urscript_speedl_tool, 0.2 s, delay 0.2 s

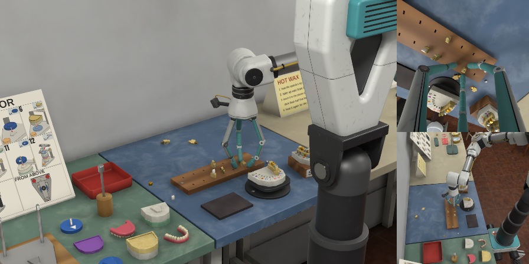R 115 838 1618, 0 100 0, 80 0 60, 30, tips 0 -24 201, 18 10 200, -18 10 200. Base. Camera 869, 0 42 91, 100 1 0

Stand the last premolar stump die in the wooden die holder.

speedl(in_tool([-0.001, -0.001, -0.037, 0.00, 0.00, 0.00]), a=5)
rq_move(226)
set_thumb([0.000, 0.019, -0.007])
set_index([-0.026, -0.012, -0.011])
set_middle([0.027, -0.018, -0.010])
set_base([0.000, 0.000, 0.00])
